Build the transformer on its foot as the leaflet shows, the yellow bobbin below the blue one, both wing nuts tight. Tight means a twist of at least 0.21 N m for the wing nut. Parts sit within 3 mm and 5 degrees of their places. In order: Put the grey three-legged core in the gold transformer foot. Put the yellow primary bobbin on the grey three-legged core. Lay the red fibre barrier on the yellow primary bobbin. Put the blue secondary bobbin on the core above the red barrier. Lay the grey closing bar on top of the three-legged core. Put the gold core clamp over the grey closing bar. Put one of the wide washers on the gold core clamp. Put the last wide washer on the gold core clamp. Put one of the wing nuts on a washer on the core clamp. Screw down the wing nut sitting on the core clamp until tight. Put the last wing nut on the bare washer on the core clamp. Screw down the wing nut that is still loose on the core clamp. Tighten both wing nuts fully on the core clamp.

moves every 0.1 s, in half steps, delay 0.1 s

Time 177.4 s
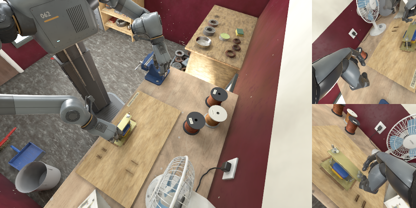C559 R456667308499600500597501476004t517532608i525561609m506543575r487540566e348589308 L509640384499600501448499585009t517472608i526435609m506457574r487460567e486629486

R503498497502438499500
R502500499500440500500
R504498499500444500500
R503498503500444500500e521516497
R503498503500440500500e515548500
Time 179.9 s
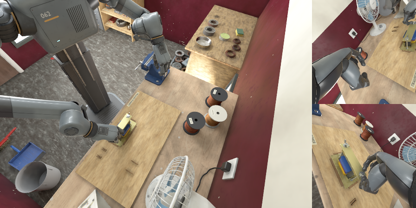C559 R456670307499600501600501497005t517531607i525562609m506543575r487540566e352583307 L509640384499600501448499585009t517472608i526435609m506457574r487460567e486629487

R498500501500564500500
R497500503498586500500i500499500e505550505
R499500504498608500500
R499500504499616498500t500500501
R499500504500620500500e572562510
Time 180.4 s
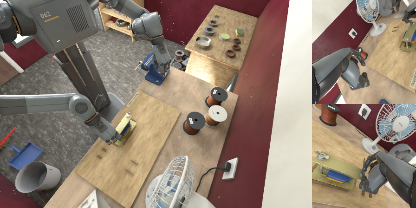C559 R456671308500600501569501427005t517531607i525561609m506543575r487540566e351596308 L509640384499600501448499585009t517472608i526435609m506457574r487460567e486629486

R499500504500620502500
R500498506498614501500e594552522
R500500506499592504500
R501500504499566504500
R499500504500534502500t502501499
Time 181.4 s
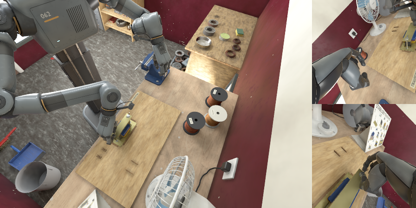C559 R456670309501600500472500404005t517531608i525561609m506543575r487540566e374612314 L509640384499600501448499585009t517472608i526435609m506457574r487460567e486629486

R499490498500418500500t502501500
R499488496502396500500
R499490496502384500500t499500500i500501500e408440481
R499488496500382498500e412434488
R500488498500382498500e431438495
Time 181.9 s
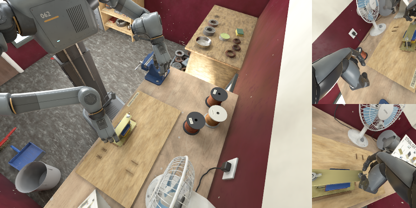C559 R456668308499600500556501417004t518532607i525561609m506543575r487540566e357600309 L509640384499600501448499585009t517472608i526435609m506457574r487460567e486629487

R503490497502386499500e455438497
R503492497502406499500e484444496
R505494497500426498500e505446495
R502498499502436499500
R503498497502440500500
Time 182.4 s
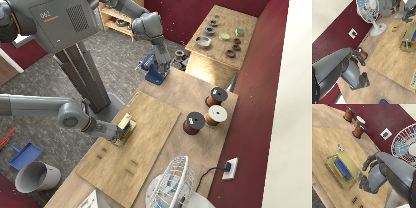C559 R456666308500600500600500491005t517532607i525562609m506543575r487540566e349585307 L509640384499600501448499585009t517472608i526435609m506457574r487460567e486629487

R503500497500442500500
R504498501500444500500
R503498503500444500500e517530496
R501498502500440500500e516560500
R500502502501420502500
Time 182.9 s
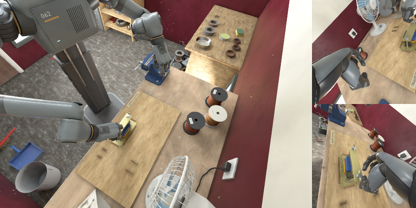C559 R457666307500600500590500543005t517532607i525562609m506543575r487540566e356580306 L509641384499600501448499585009t517472608i526435609m506457574r487460567e486629487

R501500502501398502500
R505504505501386502500
R505506505500386502500
R503512505500404502500
R499518504500430502500
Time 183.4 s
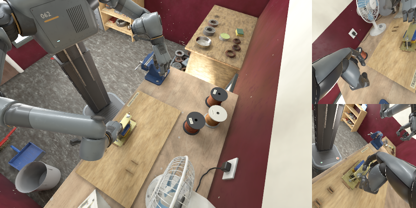C559 R458667308501600500518500598005t517532607i525562609m506543575r487540566e375594309 L509641384499600501448499585009t517472608i526435609m506457574r487460567e486629486

R498520501500460502500
R496518499500486502500
R498512500
hold
hold
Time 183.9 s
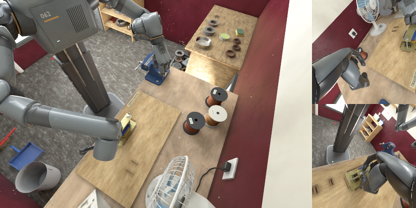C559 R458671308500600501492499600005t517532607i525562609m506543575r487540566e385598312 L509640384499600501448499585009t517472608i526435609m506457574r487460567e486629486

hold
R500500500498518500500e485492492
R499500498500538500500t501505498i500496498m500500498r500501499
R497500495500560500500t500502500i500498500m500501500r500501500
R497500497500576500500t501504499i500496499m500500499
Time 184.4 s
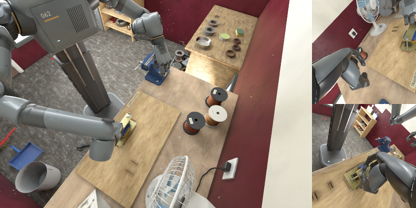C559 R458671308500600500512500599002t517533607i525560608m506544574r487540566e382597311 L509641384499600501448499585009t517472608i526435609m506457574r487460567e486629487

R497498495500584498500t501504498i500496498m500500497r500500498e418480481
R497500495500586498500t501503499i500497499r500500497
R497500495500588500500m500500497
R497500497500586500500r500500498
R497500497500568498500i500497499m500500499e457466497
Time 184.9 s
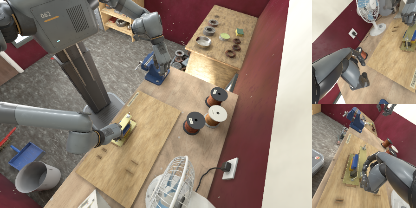C559 R457671307499600500579501561001t516534607i525560608m506544571r487541563e361592307 L509640384499600501448499585009t517472608i526435609m506457574r487460567e486629486

R499500498500548498500
R500500500499528498500t503503499i500496498m500500499r500500499
Rt503504499i500495498m500500498r500501498
Rt503503499i500497499m500500497
hold
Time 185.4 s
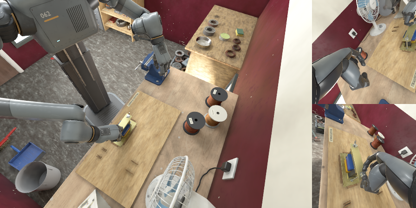C559 R457671307500600500594500534001t515534607i525559609m506544569r487541561e355586307 L509640384499600501448499585009t517472608i526435609m506457574r487460567e486629487

Ri500497499r500500499
Rm500500499r500500499
R499500498r500500498
hold
Rt502502500r500500499
Ri500498499m500500501r500500501
Rt502501500r500500502
Rm500500502r500500503
R499500498500508500500t502500500i500499500m500500503r500499503
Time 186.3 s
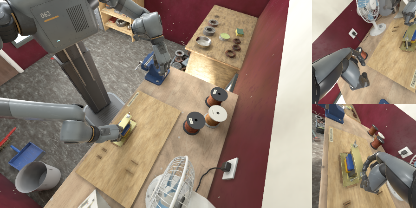C559 R457671307500600500594500534001t515534607i525560609m506544568r487542560e355586307 L509640384499600501448499585009t517472608i526435609m506457574r487460567e486629487

R497500497500522500500
R497502497500538500500m500500503r500499502
R497502497500552500500e467528506
R496502499500560500500e462558511
R496502499500566500500r500500501
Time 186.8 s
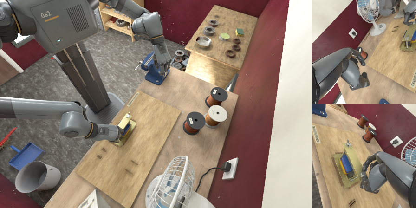C559 R457671307500600500600500510001t515534607i525560609m506544571r487540563e351588307 L509640385499600501448499585009t517472608i526435609m506457574r487460567e486629487

R496502499500566498500
R496502499500556498500
R497500497500538498500
R497500497498520500500
Rm500500501
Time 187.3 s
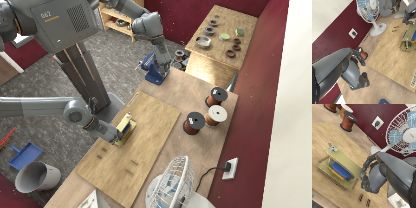C559 R456671308500600501591500459001t514534607i525560609m506544572r487540564e346600310 L509640385499600501448499585009t517472608i526435609m506457574r487460567e486629487

R499502498500502500500
Rr500500501
R497500497500506500500
R497500497500518500500
R496502499500534500500m500500501
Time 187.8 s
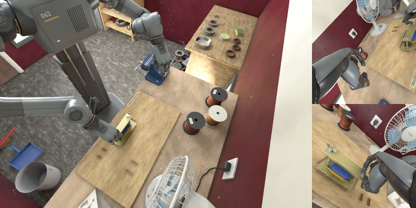C559 R456671308500600501590500456002t514534607i525560609m506544573r487540565e346600310 L509640384499600501448499585009t517472608i526435609m506457574r487460567e486629487

R496502499500554500500
R496502499500566500500
R496502501500570500500
R496502501500566502500e543534509
R496500501500554502500
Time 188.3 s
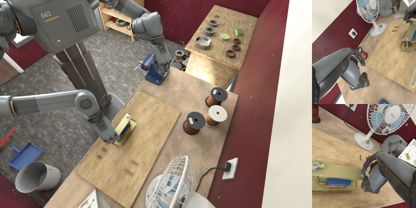C559 R456671308501600501555500417001t512534607i525560609m506544574r487540565e351610312 L509640384499600501448499585009t517472608i526435609m506457574r487460567e486629487

R496500501500538500500
R496500501500520500500
hold
hold
R496500499500516502500
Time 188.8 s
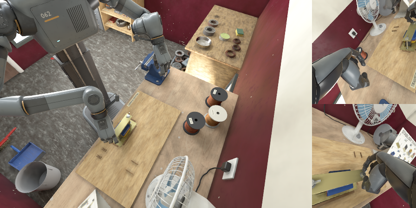C559 R456671308501600501535500406001t511534607i525560609m506544574r487540565e357614313 L510641384499600501448499585009t517472608i526435609m506457574r487460567e486629487

R496500501500534500500
R496500501500550500500
R495500503500564500500e553528518
R497500503500570502500
R497500503500568502500
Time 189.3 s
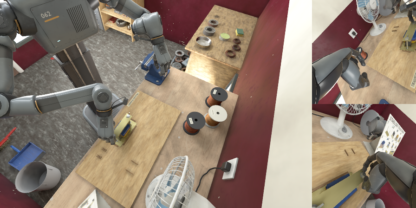C559 R456671308501600500495500400001t511534607i525560609m506544574r487540565e365619316 L510641384499600501448499585009t517472608i526435609m506457574r487460567e486629487

R497500505500558500500
R497500505500544500500
R495500505500524500500
hold
hold
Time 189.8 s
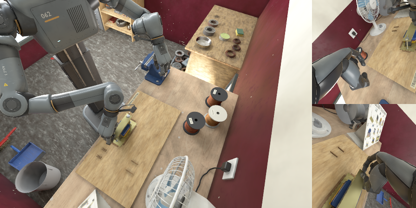C559 R456671308501600500459500409001t509534607i525559609m506544574r487540565e376624322 L510641384499600501448499585009t517472608i526435609m506457574r487460567e486629486

R497500505502514500500e515482491
R497500505502526500500e526458480
R499500506502538500500e537442476
R499500506500548500500e544440480
R499500506500544500500e538454489
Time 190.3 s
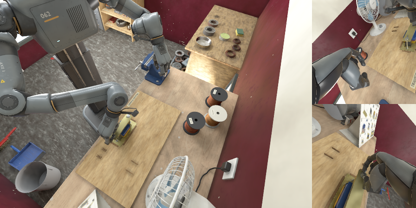C559 R456671308501600500442500419001t509534607i525559609m506544574r487540565e380617318 L509641384499600501448499585009t517472608i526435609m506457574r487460567e486629486

R497500505502532500500e528472497
R497498505502518500500
R496498507502510500500
hold
hold
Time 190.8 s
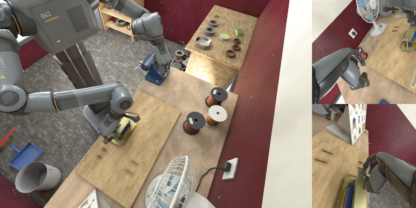C559 R456671308500600500428500431001t508534607i525559609m506544574r487540565e386610317 L510641384499600501448499585009t517472608i526435609m506457574r487460567e486629487

R496500507502480500500t510499501r500500501
R497500505502454500500t509498501i500502500m500500501
R495500503500444500500t508496500i500504500r500500501e464476479
R498500501500442500500t505496500m500500501r500500501
R498498501502450500500t505496500i500504500
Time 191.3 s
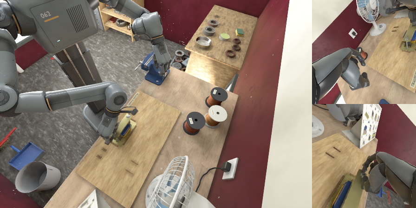C559 R456671308500600499455499411003t514532607i525561609m506544574r487540566e381607314 L509640384499600501448499585009t517472608i526435609m506457574r487460567e486629487

R500494502502462500500t504497500
R500486500500478500500t504498500i500502500
R502474500500488498500t501500500i500501500
R505466505500478498500t499501500i500499500e482474489
R507466512500458500500i500499500e477464486
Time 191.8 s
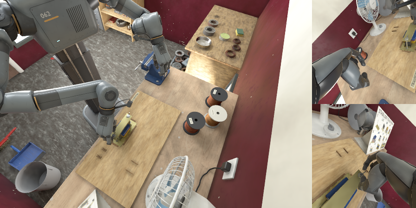C559 R456667309501600500480500402009t519529607i526564609m506544575r487540567e374602311 L509640384499600501448499585009t517472608i526435609m506457574r487460567e486629487

R510472517500438500500
R512482519500424500500
R511488521500418500500
R513492522502414500500e446468493
R513494522502416500500e454464494
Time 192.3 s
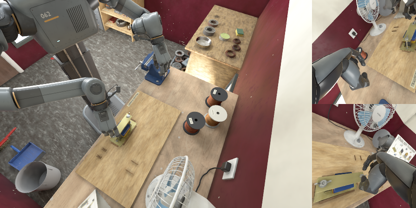C559 R459662314500600500543500410007t517530607i525563609m506544575r487540567e364594307 L509640384499600501448499585009t517472608i526435609m506457574r487460567e486629486

R513494522500416500500
R513496522500414498500
R513498522502414499500
R514498520502416500500
R515498520502416500500e511454497
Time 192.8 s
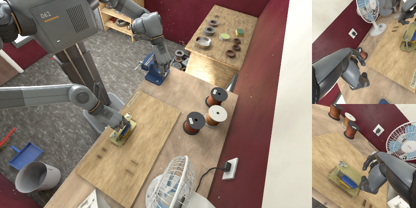C559 R462661320499600500595501468007t517530607i525563609m506544575r487540567e355586307 L509640384499600501448499585009t517472608i526435609m506457574r487460567e486629486

R514498520502424499500e527444499 Le500500502
R513498516502434499500e537438501
R511498513500438500500
R511498513500442500500
R511500515500442500500e527524499
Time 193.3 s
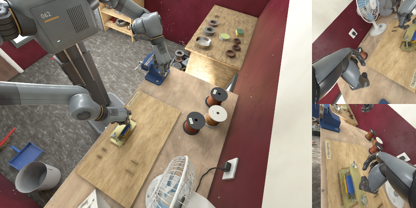C559 R465661324500600500594500533007t517530607i525563609m506544575r487540567e362573307 L509640384499600501448499585009t517472608i526435609m506457574r487460567e486629486

R510500517500436500500e521554497
R510500519501426502500e539558502
R513500522501416502500e562550508
R514500524500414500500e571544514
R516500525500414500500e581532521
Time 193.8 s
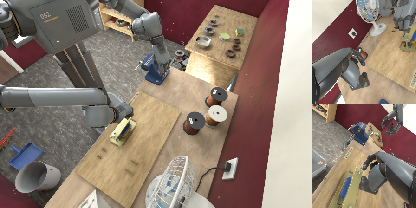C559 R468661329500600500553500585007t517530607i525563609m506544575r487540567e373583307 L509641384499600501448499585009t517472608i526435609m506457574r487460567e486630486

R515504522500418502500e588524528
R512506519500424502500e578522532
R509506515500436502500e570512532
R507510512498452501500
R504512507498472500500
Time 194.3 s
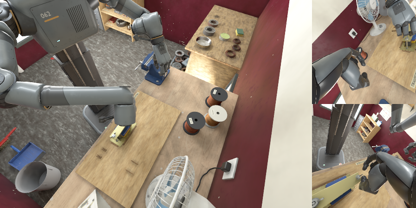C559 R472662334500600501487499599007t517530607i525563609m506544575r487540567e393590314 L509641384499600501448499585009t517472608i526435609m506457574r487460567e486629487

R501512502500488500500
hold
hold
R498500500498500500500
hold
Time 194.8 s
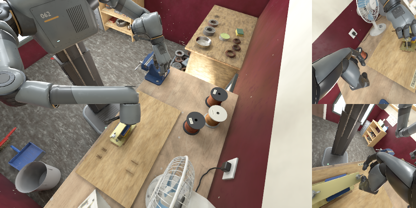C559 R472664335500600501478499598007t517530607i525563609m506544575r487540567e398591317 L509640384499600501448499585009t517472608i526435609m506457574r487460567e486629487

hold
R502504500i500498500
R502510499i500498499
R500520498t501506498i500493497m500500498r500500498
R500526498t500499500i500499500m500500501r500500501
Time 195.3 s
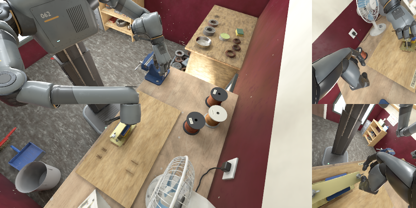C559 R472665335500600500478500598006t517530607i525562608m506544575r487540567e398592317 L509640384499600501448499585009t517472608i526435609m506457574r487460567e486629486

R500524498t501505498i500495498m500500499r500500499
R500518500t499499501i500503502m500500501r500500501
hold
hold
R500500500t500499501
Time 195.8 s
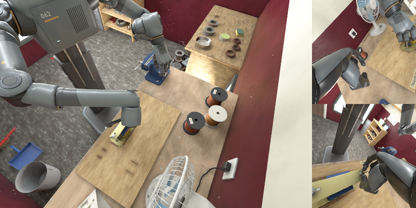C559 R473670335500600500478500598003t517532607i525561609m506544575r487540566e399595318 L509640384499600501448499585009t517472608i526435609m506457574r487460567e486629486

hold
R500500500500504500500
R500500500500524500500
R499500498500550500500e457490475
R497500495500582500500
R497500495500604498500e414474457
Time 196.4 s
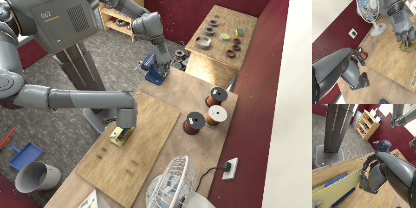C559 R473670335500600499504501600005t517532608i525561609m506544575r487540567e394594315 L510640384499600501448499585009t517472608i526435609m506457574r487460567e486629487

R497498495500604498500
R500500494500594498500
R501500496500584498500e458444487 Le498500500
R501498496500566498500t503500499i500498499
R501498494500552498500e496450499
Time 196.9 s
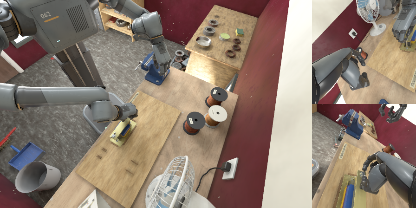C559 R472670334499600500579501561005t516531608i525562610m506544575r487540567e376583308 L509640384499600501448499585009t517472608i526435609m506457574r487460567e486630486

R501500496500548498500e496456501
R500498498500546498500
R499498498502550500500
R498500500502564500500t503501500
R496500499499576498500
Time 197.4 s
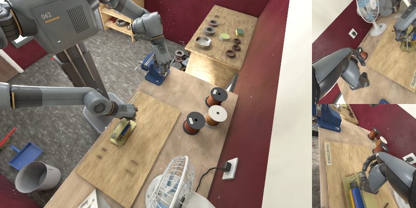C559 R471670334499600501598501520006t516530607i525562609m506544575r487540567e372579307 L509640384499600501448499585009t517472608i526435609m506457574r487460567e486630486

R496500499499588498500t503502500
R498500500500602498500i500498499e509570513
R498500500500614498500t503502500
R498500501498618500500e565560527
R498500501498620500500i500498499
